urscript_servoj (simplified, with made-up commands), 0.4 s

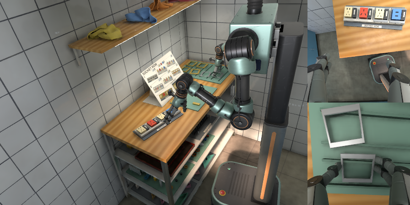R joints -5 48 62 54 -58 73, 372 -612 26, 15 -4 -99, -10 -99 3, 76, tips 0 -49 146, 12 45 147, -12 43 147. L joints -12 5 135 5 -105 72, 385 248 217, 29 0 -96, -35 -93 -11, 126, tips 0 75 145, 12 -74 147, -12 -74 147. Torso joints 885. Base. Camera -66 1160 1011, 44 -70 -56, -88 -44 -15
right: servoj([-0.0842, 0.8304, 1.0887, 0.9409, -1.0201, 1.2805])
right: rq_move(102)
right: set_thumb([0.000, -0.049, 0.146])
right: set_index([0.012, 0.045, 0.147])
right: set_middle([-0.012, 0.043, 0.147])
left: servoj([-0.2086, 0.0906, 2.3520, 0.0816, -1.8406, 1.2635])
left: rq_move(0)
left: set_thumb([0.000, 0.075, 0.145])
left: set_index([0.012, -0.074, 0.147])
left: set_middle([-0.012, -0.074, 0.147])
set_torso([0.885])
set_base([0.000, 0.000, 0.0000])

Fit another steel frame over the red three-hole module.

right: servoj([-0.1246, 0.8635, 1.1830, 0.9402, -1.0776, 1.3833])
right: rq_move(132)
right: set_thumb([0.000, -0.033, 0.145])
right: set_index([0.012, 0.033, 0.146])
right: set_middle([-0.012, 0.032, 0.146])
left: servoj([-0.2100, 0.0938, 2.3534, 0.0846, -1.8403, 1.2660])
